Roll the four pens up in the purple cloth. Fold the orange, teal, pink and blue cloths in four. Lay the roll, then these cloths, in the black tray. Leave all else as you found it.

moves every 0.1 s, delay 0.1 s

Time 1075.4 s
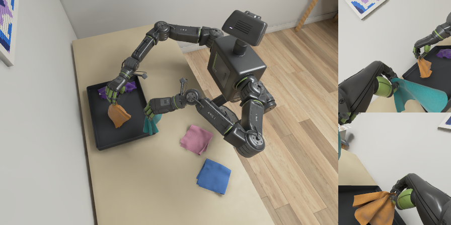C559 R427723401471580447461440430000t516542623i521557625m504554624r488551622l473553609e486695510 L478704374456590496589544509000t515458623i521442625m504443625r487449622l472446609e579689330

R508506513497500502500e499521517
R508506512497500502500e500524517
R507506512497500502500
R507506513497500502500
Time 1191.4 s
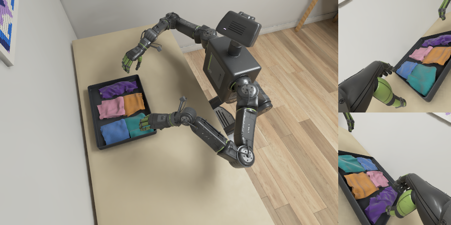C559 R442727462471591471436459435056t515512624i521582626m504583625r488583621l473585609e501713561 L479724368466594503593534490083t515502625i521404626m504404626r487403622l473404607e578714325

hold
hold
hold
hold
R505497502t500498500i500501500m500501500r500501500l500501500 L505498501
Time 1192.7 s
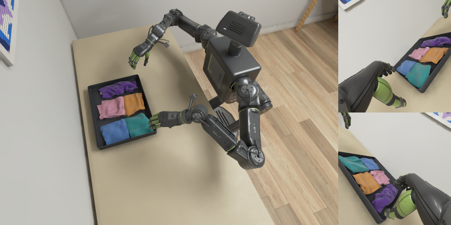C559 R455722468473593474433463436073t515503624i521590626m504591625r487591622l473590609e507709566 L491720369466594503594534494083t515502625i521404626m504404626r487403622l473404607e588711323

R518493507t500496500i500505500m500504500r500504500l499506498 L518493502
R518493508501502499500t500497500r500503500 L518493502500499500500
R517493508501502499500t500497500i500504500m500504500r500503500l500503499 L518494502500498500500
R514494506501501499500t500498500r500502500 L514495502
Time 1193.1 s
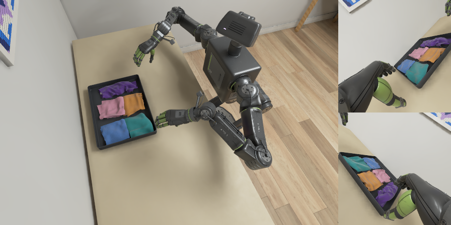C559 R461719471473593476431464437081t515499624i521595626m504594625r487595622l472596607e510707568 L498718369465594502594535495083t515502625i521404626m504404626r487403622l473404607e593709323

R510496504 L510496501
R505498502 L505498500
R502499500
hold
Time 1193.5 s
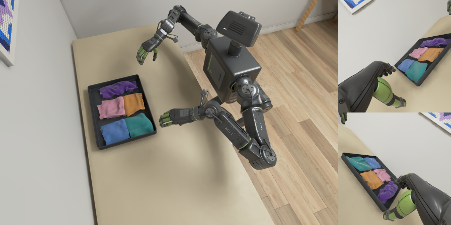C559 R465718472474594477430465437084t515497624i521597626m504597625r487596622l472597606e512706570 L502717370465594501594535496083t515502625i521404626m504404626r487403622l473404607e597708323

hold
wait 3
R499499501 L500500501
hold
hold
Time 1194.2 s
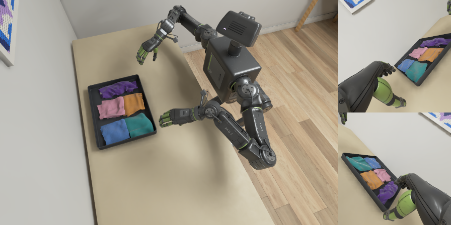C559 R465718472474594477430465437084t515497624i521597626m504597625r487596622l472597606e512706570 L502717370466594502594534496083t515502625i521404626m504404626r487403622l473404607e596708323

L500499500
hold
hold
hold
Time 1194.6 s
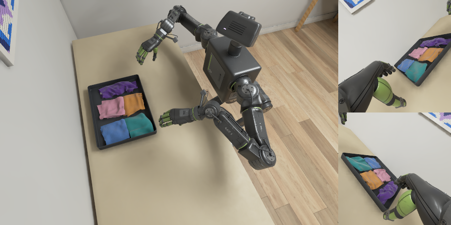C559 R465718472474594477430465437084t515497624i521597626m504597625r487596622l472597606e512706570 L502717370466594502594534496083t515502625i521404626m504404626r487403622l473404607e596708323

hold
hold
hold
hold
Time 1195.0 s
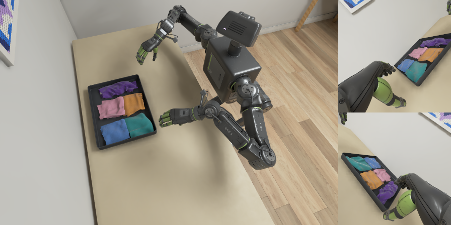C559 R465718472474594477430465437084t515497624i521597626m504597625r487596622l472597606e512706570 L502717370466594502594534496083t515502625i521404626m504404626r487403622l473404607e596708323

done
